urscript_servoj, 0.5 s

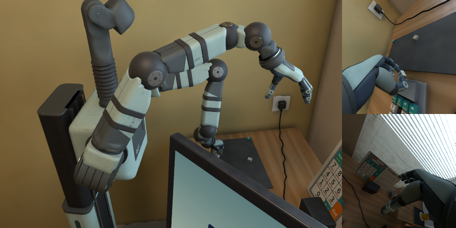R joints 155 -15 32 59 39 -54 -5, 563 15 564, 0 0 -100, 100 0 0, 81, tips 13 -10 103, 18 89 104, 3 90 105, -11 90 102. L joints 102 20 18 121 58 37 70, 368 333 50, 2 -2 -100, -47 -88 1, 6, tips 14 -25 91, 15 -51 92, 6 -37 53, -8 -35 48. Torso joints 735. Base. Camera 402 -822 1065, -16 81 -56, 99 16 -6
servoj([2.7115, -0.2626, 0.5667, 1.0284, 0.6813, -0.9440, -0.0795]) # right
rq_move(0) # right
set_thumb([0.013, -0.010, 0.103]) # right
set_index([0.018, 0.089, 0.104]) # right
set_middle([0.003, 0.090, 0.105]) # right
set_ring([-0.011, 0.090, 0.102]) # right
servoj([1.7787, 0.3500, 0.3061, 2.1103, 1.0070, 0.6471, 1.2259]) # left
rq_move(236) # left
set_thumb([0.014, -0.025, 0.091]) # left
set_index([0.015, -0.051, 0.092]) # left
set_middle([0.006, -0.037, 0.053]) # left
set_ring([-0.008, -0.035, 0.048]) # left
set_torso([0.735])
set_base([0.000, 0.000, 0.0000])

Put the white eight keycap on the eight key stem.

servoj([1.6798, 0.3308, 0.4497, 2.1238, 1.1847, 0.2530, 1.9161]) # left
rq_move(255) # left
set_thumb([0.016, -0.032, 0.088]) # left
set_index([0.016, -0.044, 0.089]) # left
set_base([0.000, 0.000, -0.0001])
